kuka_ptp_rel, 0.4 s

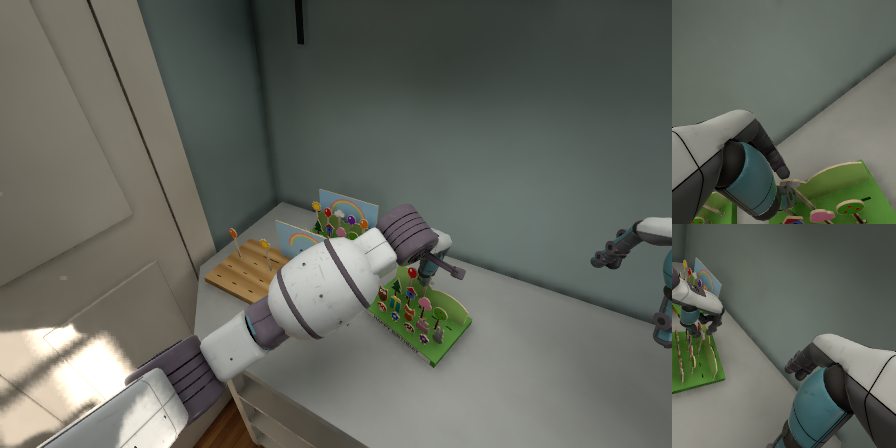R joints 16 90 10 133 67 -67 48, 546 -391 323, 0 0 -100, 100 0 0, 119, tips 21 -14 152, 30 130 154, 6 130 155. L joints 63 13 -52 101 22 -77 30, 723 -142 142, 11 -5 -99, -87 48 -12, 3, tips 21 -41 153, 24 -75 155, 9 -54 92. Torso joints 502. Base. Head 7 37. Camera 187 11 685, 79 10 -61, 13 -99 0

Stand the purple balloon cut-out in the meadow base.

R: PTP_REL {A1 -0.10, A2 0.57, A3 -0.10, A4 0.07, A5 0.08, A6 0.41, A7 0.37}
L: PTP_REL {A1 0.68, A2 2.72, A3 2.44, A4 3.23, A5 1.98, A6 -2.68, A7 0.10}
L: GRIP(2.1)
